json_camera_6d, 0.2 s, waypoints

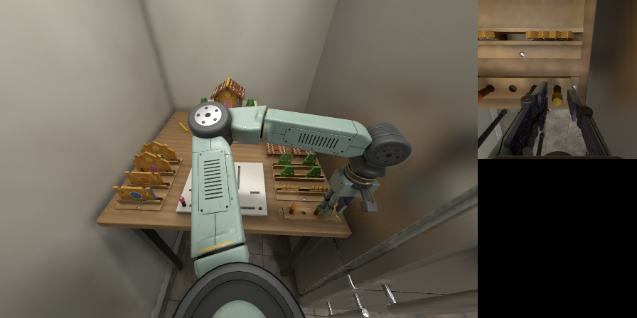R 293 150 493, 0 73 68, 100 3 -3, 30. Base. Head 0 43. Camera 503, 0 -73 -68
{"arm": {"position": [0.293, 0.150, 0.493], "rotation": [0.043, -0.681, 0.731, 0.999, 0.030, -0.030], "gripper": 0.030}, "base": [0.000, 0.000, 0.000], "head": [0.000, 0.751]}

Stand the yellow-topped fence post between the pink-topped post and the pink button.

{"arm": {"position": [0.293, 0.150, 0.493], "rotation": [0.043, -0.680, 0.732, 0.999, 0.029, -0.032], "gripper": 0.009}, "base": [0.000, 0.000, 0.000], "head": [-0.001, 0.751]}
